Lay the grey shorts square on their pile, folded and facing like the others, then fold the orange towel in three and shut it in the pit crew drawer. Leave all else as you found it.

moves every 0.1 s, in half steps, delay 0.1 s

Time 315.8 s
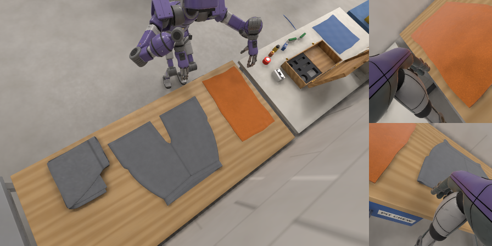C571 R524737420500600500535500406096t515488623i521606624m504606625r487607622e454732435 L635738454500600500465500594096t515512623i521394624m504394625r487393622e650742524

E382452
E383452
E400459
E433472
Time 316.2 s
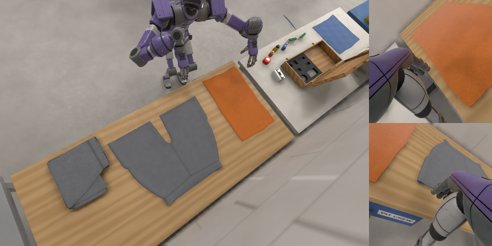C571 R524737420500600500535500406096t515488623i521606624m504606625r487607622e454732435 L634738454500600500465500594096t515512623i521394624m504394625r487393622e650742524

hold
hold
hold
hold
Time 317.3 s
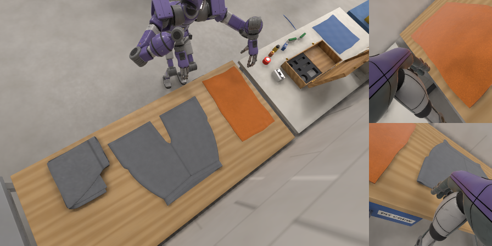C571 R524736420500600500535500406096t515488623i521606624m504606625r487607622e454731435 L634737454500600500465500594096t515512623i521394624m504394625r487393622e649741524

R499462503e491454508 L499462503e498460505
R500454500e494448507 L500454500e496456502
R500448500e498446505 L500446500e497452497
R500448500e498448505 L500448500e497454499
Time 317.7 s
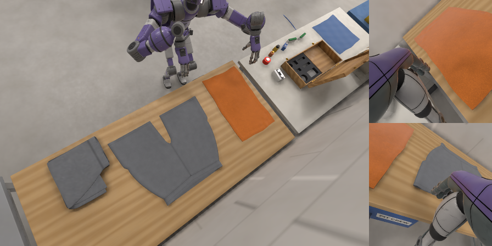C571 R524728421500600500535500406096t515488623i521606624m504606625r487607622e452721437 L634728454500600500465500594096t515512623i521394624m504394625r487393622e649733525

R500456500e496454506 L500458500e496460502
R502460499497500499500e497456508 L502460499e497460503
R500460500e496456506 L500460500497500499500e497460503
R500464500500500500500e496460506 L500464500e497464503
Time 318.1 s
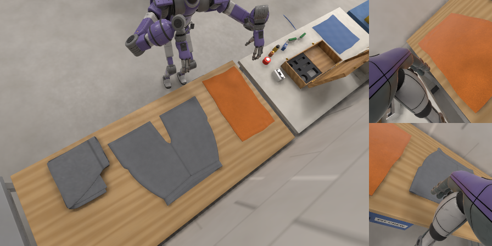C571 R524717420500600499535499406096t515488623i521606624m504606625r487607622e452710438 L634718454500600500465500594096t515512623i521394624m504394625r487393622e648723525

R500462500e498460505 L500462500500500500500e496462502
R500458500e498456505 L499456498e497456499
R500460500e498456505 L500458500e498458501
R500460500e498458505 L500460500e496462502
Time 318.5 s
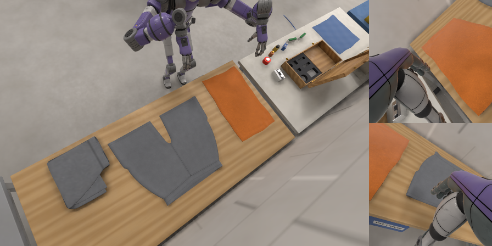C571 R524709420500600499535499406096t515488623i521606624m504606625r487607622e451700439 L634709454500600499465501594096t515512623i521394624m504394625r487393622e648714525

R500458500e496456506 L500460500e496460502
R500456500e498454505 L500456500e496456502
R500454500e496452506 L500454500e497454503
R500454500e497452508 L500454500e497454503
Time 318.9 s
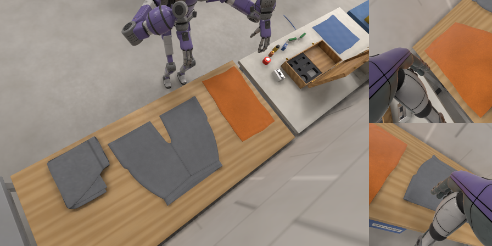C571 R524699420500600499535499406096t515488623i521606624m504606625r487607622e451691441 L634700454500600499465501594096t515512623i521394624m504394625r487393622e647705525

R500454500e497450508 L500454500e497454503
R500454500e495450509 L500454500e497454503
R500458500e495452509 L500458500e496456506
R500458500e496452510 L500458500e496456506
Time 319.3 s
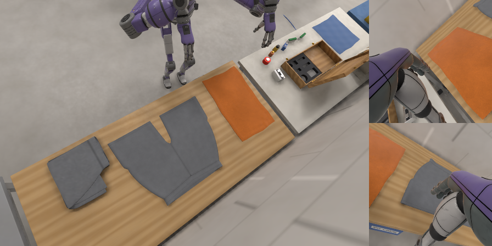C571 R524688421500600499535499406096t515488623i521606624m504606625r487607622e450678443 L634689454500600499465501594096t515512623i521394624m504394625r487393622e646693526

R500454500e494448511 L500452500e494452507
R500454500e495448513 L500454500e494452507
R500460500e493450514 L500460500e493456509
R500466500e492454517 L500468500e493458514
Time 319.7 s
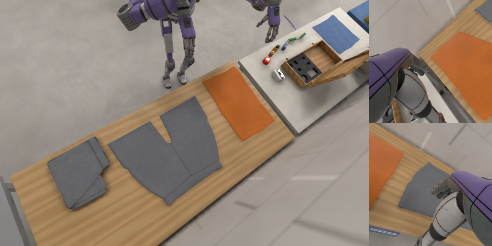C571 R524680420500600499535499406096t515488623i521606624m504606625r487607622e449669445 L634680454500600499465501594096t515512623i521394624m504394625r487393622e645685527

R500476500e490460517 L499478498e492464517
R499490498e492476512 Le493480509
R499500498e498492505
R500502500502500499500 L502502499
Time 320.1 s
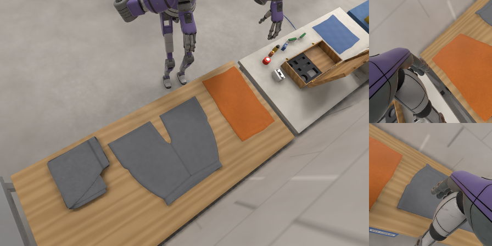C571 R524674420500600499535499406096t515488623i521606624m504606625r487607622e448660448 L634675454500600499465501594096t515512623i521394624m504394625r487393622e643678530

L502496499500500500500
R500496500500500500500
hold
E501501
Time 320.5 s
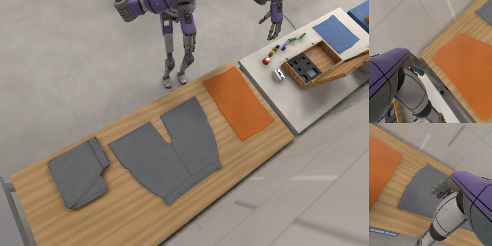C571 R524675420500600500535500406096t515488623i521606624m504606625r487607622e448661448 L635676454500600500465500594096t515512623i521394624m504394625r487393622e643678529

E516504
E545511
E580518
E605524
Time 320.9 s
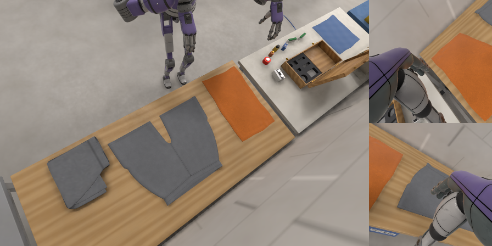C571 R524675420500600500535500406096t515488623i521606624m504606625r487607622e448661448 L634676454500600500465500594096t515512623i521394624m504394625r487393622e643678529

E614526
E602524
E572517
hold
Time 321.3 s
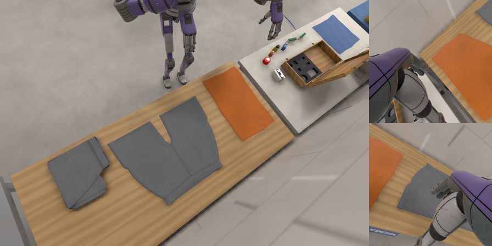C571 R524675420500600500535500406096t515488623i521606624m504606625r487607622e448661448 L635676454500600500465500594096t515512623i521394624m504394625r487393622e643678529

hold
hold
hold
hold
hold
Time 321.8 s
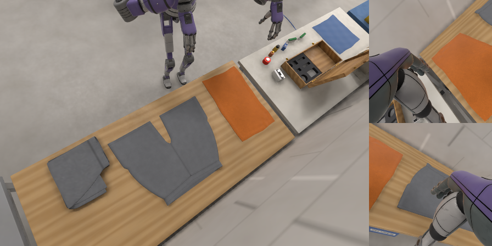C571 R524675420500600500535500406096t515488623i521606624m504606625r487607622e448661448 L635676454500600500465500594096t515512623i521394624m504394625r487393622e643678529

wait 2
B500498500
B501496501
B502493502
B502491502
B502490502
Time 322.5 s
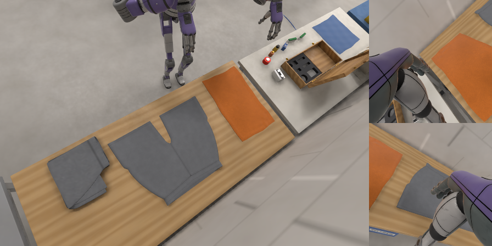C571 R523675419500600500535500406096t515488623i521606624m504606625r487607622e446661446 L633676453500600500465500594096t515512623i521394624m504394625r487393622e641678528

B503488503
B503486503
B503484503
B504482504
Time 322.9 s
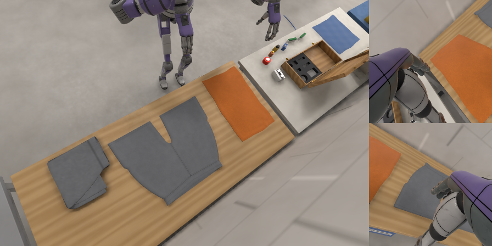C571 R520675417500600500536500407096t515488623i521606624m504606625r487607622e443661443 L630676451500600500464500593096t515512623i521394624m504394625r487393622e638678527

B505480505
B505479505
L500500500 B505476505
B505475505
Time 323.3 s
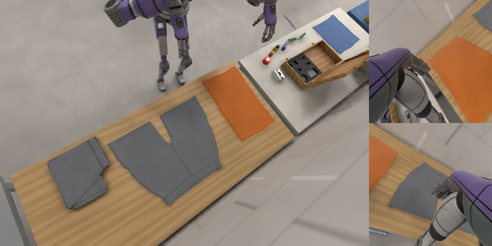C571 R514675412500600500537500407096t515488623i521606624m504606625r487607622e437661437 L624676448500600500463500593096t515512623i521394624m504394625r487393622e631678524

B506473506
B506472507
B507470507
B507469507
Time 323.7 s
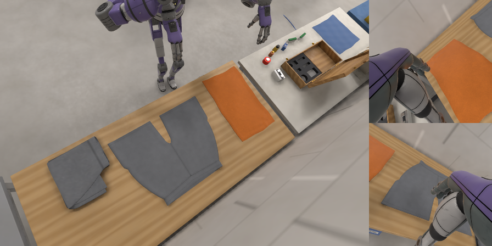C571 R507675405500600500539500408096t515488623i521606624m504606625r487607622e429661430 L616675444500600500461500592096t515512623i521394624m504394625r487393622e621678519

R500500500 B507468507
B507467507
B508466507
B509464508
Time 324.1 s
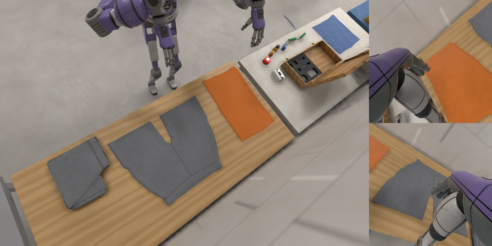C571 R497675396500600500541500409096t515488623i521606624m504606625r487607622e417661417 L605676437500600500459500591096t515512623i521394624m504394625r487393622e607678512

B508464508
B508463509
B509461509
B509461509
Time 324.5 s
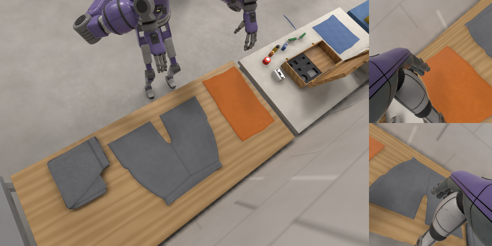C571 R487675387500600500543500410096t515488623i521606624m504606625r487607622e407661405 L594676430500600500457500590096t515512623i521394624m504394625r487393622e594678505

B509461508
B509460509
B509460509
B509460509
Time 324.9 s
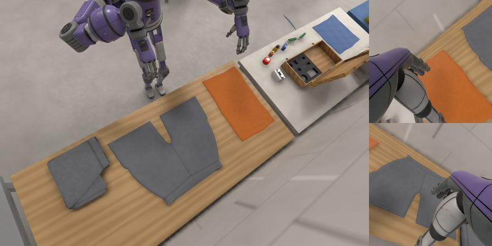C571 R478675377500600500545500411096t515488623i521606624m504606625r487607622e399661396 L583676423500600500455500589096t515512623i521394624m504394625r487393622e583678499

B509459509
B509459509
B509459509
B509460509
